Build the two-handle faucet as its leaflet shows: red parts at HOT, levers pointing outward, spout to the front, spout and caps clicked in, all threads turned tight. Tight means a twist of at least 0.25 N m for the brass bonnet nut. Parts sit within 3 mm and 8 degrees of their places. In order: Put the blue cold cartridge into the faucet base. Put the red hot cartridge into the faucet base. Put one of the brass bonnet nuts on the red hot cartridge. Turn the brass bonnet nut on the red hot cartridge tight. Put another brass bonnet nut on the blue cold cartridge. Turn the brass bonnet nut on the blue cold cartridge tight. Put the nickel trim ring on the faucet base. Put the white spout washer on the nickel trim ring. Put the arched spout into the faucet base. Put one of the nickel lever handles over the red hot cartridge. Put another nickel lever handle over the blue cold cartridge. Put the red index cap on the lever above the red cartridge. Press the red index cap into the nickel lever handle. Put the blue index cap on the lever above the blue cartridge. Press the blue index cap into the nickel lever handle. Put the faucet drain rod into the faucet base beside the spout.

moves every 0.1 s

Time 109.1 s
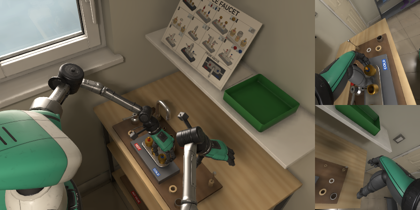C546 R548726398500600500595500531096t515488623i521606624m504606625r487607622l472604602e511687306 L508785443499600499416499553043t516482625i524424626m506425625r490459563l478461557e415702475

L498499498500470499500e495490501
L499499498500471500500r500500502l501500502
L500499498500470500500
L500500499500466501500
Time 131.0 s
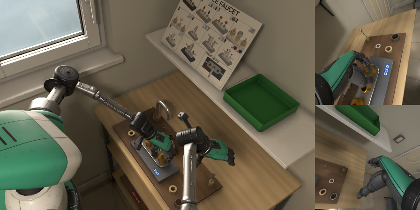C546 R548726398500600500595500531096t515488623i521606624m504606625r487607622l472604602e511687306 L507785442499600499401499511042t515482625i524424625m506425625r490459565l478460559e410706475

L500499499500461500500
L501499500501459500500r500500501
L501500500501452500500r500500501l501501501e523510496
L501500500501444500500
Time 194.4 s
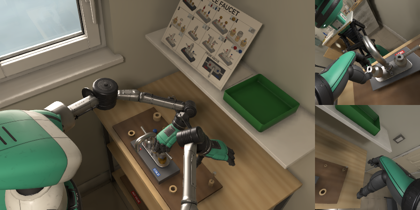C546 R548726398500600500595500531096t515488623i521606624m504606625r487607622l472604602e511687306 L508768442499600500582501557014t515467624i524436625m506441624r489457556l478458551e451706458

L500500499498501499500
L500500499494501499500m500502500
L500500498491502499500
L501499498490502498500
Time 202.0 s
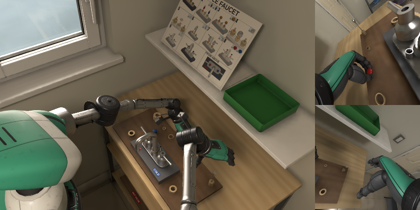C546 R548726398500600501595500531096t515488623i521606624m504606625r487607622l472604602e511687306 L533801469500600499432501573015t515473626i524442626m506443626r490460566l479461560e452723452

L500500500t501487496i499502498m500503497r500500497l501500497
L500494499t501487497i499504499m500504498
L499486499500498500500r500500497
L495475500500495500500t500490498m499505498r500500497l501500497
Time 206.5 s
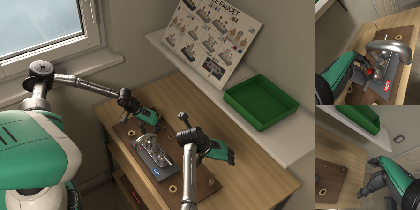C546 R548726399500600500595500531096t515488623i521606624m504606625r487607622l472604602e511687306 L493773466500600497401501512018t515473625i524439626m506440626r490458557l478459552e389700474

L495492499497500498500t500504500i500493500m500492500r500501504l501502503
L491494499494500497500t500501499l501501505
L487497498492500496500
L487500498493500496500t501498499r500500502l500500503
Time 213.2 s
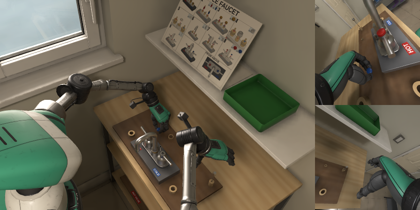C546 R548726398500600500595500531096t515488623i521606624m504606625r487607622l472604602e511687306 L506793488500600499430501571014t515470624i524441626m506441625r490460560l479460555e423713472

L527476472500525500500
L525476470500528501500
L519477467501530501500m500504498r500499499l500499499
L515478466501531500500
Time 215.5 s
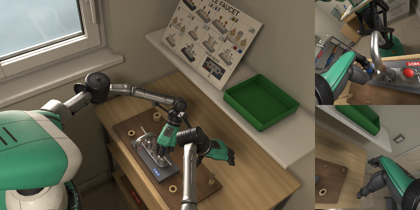C546 R548726398500600500595500531096t515488623i521606624m504606625r487607622l472604602e511687306 L508771442499600501545500589014t515470624i524441626m507442625r490458558l479459553e443705465

L500502497502500503500
L500504497502500503500
L500505498502500502500
L500505500
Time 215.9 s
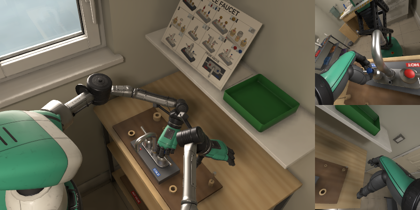C546 R548726398500600500595500531096t515488623i521606624m504606625r487607622l472604602e511687306 L508773441496600503545499589014t515470624i524441626m507442625r490458558l479459553e445705463

L500505500t502492498i500505498m499503499
L500504500
L500503499
L500503500
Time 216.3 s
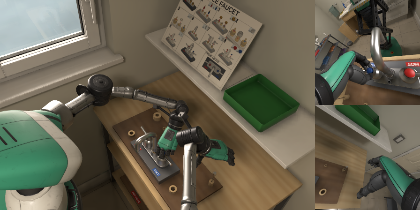C546 R548726399500600500595500531096t515488623i521606624m504606625r487607622l472604602e511687306 L508775441496600504545498589014t516470624i524441625m506442625r490458558l479459553e446706463

L499503500
L499503500
L500499500
L500499500
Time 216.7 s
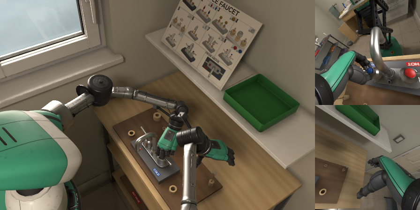C546 R548726398500600501595500531096t515488623i521606624m504606625r487607622l472604602e511687306 L508775441496600504545498589014t516470624i525441625m506442625r490458558l479459553e445706463

hold
hold
hold
hold
L500501500t500496499i499502499m500501500
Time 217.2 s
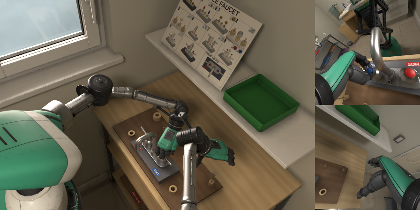C546 R548726398500600500595500531096t515488623i521606624m504606625r487607622l472604602e511688306 L508775441496600504545498589014t516470624i525441625m506442625r490458558l479459553e445706463

Lt501500500i500501500m500501500
L500500500t500501500i500499500m500499500
L499498500t500502500i500498500m500498500
L500494500t500502500i500497500m500497500
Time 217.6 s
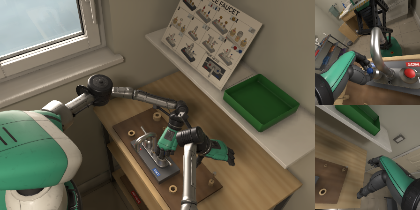C546 R548726398500600500595500531096t515488623i521606624m504606625r487607622l472604602e511688306 L508775441496600504545498589017t516473625i525439625m506441625r490458558l479459553e445706463

L500490500t500503500i500497500m500496500
L500489502501500501500t500503500i500494500m500492500r500500502l500501502
L500490504502500502500t499501500l500501504
L501493508504500503500i499496500r500502506
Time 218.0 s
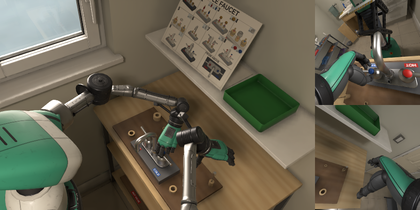C546 R548726398500600500595500531096t515488623i521606624m504606625r487607622l472604602e511687306 L508770442494600506545498589027t516475625i525433625m506433625r490458560l478460555e445705463

L502496511505500504500m501498500r500501505l500500503
L502500511505500504500r500501505l500500502
L502502508504500503500r500500502l500500502
L500503505r500500502
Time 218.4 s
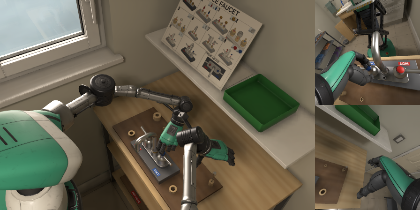C546 R548726398500600500595500531096t515488623i521606624m504606625r487607622l472604602e511687306 L509770446489599512545494589027t515475625i524432625m507432625r490460565l478460558e448704461

L500503502
L499505500l500501501
L500507500
L500508500
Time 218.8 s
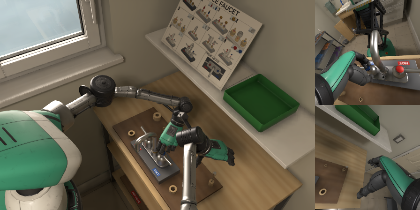C546 R548726398500600501595500531096t515488623i521606624m504606625r487607622l472604602e511687306 L509772447489599512545495589026t515475625i524432625m507435623r490460566l478461559e449705461

L500510501m500497502l501501501
L500511501m500496503
L500512502m499495505l501500500
L501511502m499494506
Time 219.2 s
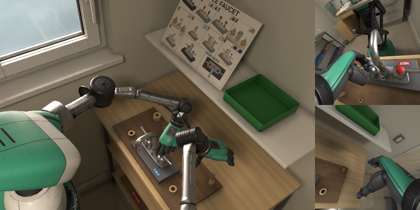C546 R548726398500600501595500531096t515488623i521606624m504606625r487607622l472604602e511687306 L508773446490599511546495589025t515475625i524432625m506437621r490460566l479461560e449705460

Lm499492507
Lm500490507
Lm500489507
L502510502t500501500i500498500m500486508
L503500500m499485508
L505490497m499484508
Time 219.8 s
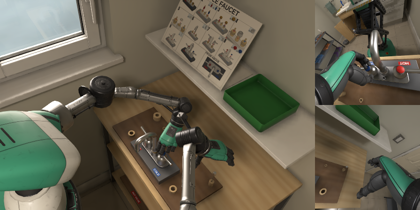C546 R548726398500600501595500531096t515488623i521606624m504606625r487607622l472604602e511688306 L508772446490599511546495589027t515475625i524431625m506435624r490460566l479461560e449705461

L508485493501499501500m499484506e505490497
L509482490501497500500m500490502
L515484489501493500500m501505497
L523489487499489499500m501510495
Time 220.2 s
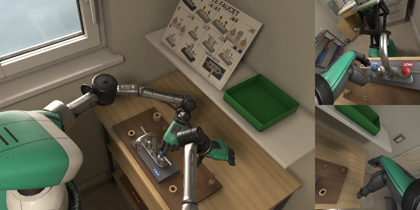C546 R548726398500600500595500531096t515488623i521606624m504606625r487607622l472604602e511688306 L513765443489599512541494591035t515476625i524430625m506421630r490460566l479461560e451702459

L532494485498482498500
L538497483498476497500
L539500483498472497500
L539500482498470496500m500501500
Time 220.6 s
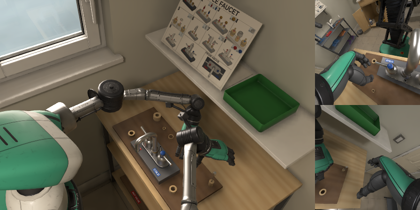C546 R548726399500600500595500531096t515488623i521606624m504606625r487607622l472604602e511688306 L527764436489599505511496599031t515476625i524430625m506430625r490460566l479461560e458704452

L538501482499469495500e506500494
L538502482499468495500
L538503483500468495500
L538505483500470495500
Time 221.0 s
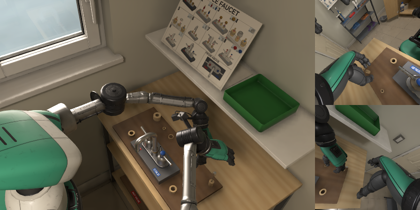C546 R548726398500600500595500531096t515488623i521606624m504606625r487607622l472604602e511687306 L543765429492600500467498594030t515476625i524430625m506431625r490460566l479461560e460704449

L538505482500473495500
L537506482500475495500
L531508484501481496500
L524509488501487497500
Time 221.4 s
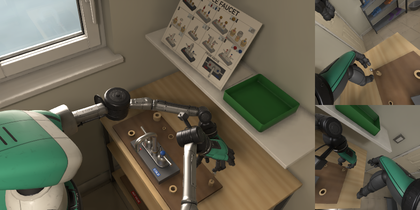C546 R548726398500600500595500531096t515488623i521606624m504606625r487607622l472604602e511687306 L558768421497600498437500578030t515476625i524430625m506431625r490460566l479461560e464706444

L514510493501493498500
L506510498501496499500
L501506500
hold
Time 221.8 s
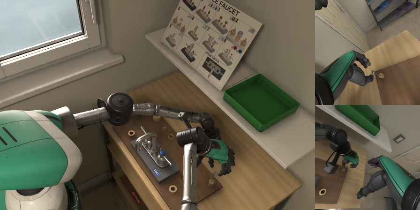C546 R548726398500600500595500531096t515488623i521606624m504606625r487607622l472604602e511687306 L562771420499600499431500573030t515476625i524430625m506431625r490460566l479461560e466708441

hold
hold
hold
L500505501
L500510501
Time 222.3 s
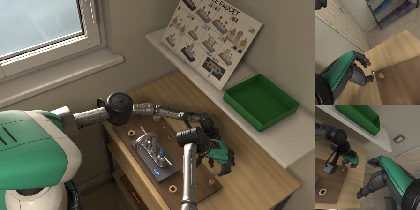C546 R548726398500600501595500531096t515488623i521606624m504606625r487607622l472604602e511687306 L562772420499600499431500573030t515476625i524430625m506431625r490460566l479461560e466708441

L499514500e502505496
L500515500500501499500e502505495
L500513500
L500510500500500500500
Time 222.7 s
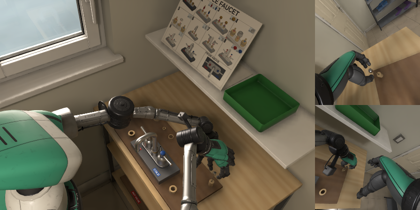C546 R548726398500600500595500531096t515488623i521606624m504606625r487607622l472604602e511687306 L562778420499600499432500573030t515476625i524430625m506431625r490460566l479461560e467711439

hold
hold
hold
L499500500t500495500i500505500m500505500
hold
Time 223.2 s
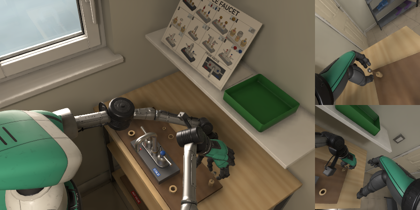C546 R548726398500600500595500531096t515488623i521606624m504606625r487607622l472604602e511687306 L562779420499600499432500573030t515476625i524431625m506431625r490460566l479461560e467711438

Lt500495500i500505500m500505500
Lt500495500i500505500m500505500
Lt500496500i500505500m500505500
Lt500495500i500505500m500505500
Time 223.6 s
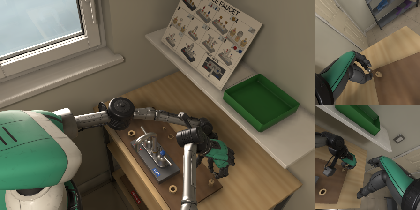C546 R548726398500600500595500531096t515488623i521606624m504606625r487607622l472604602e511687306 L562779420499600499432500573015t515468625i524438625m506439626r490460566l479461560e467711438

Lt500495500i500505500m500506500
Lt500495500i500505500m500505500
Lt500500499i500501500m500506500
Lt500497499i499502499m500501499
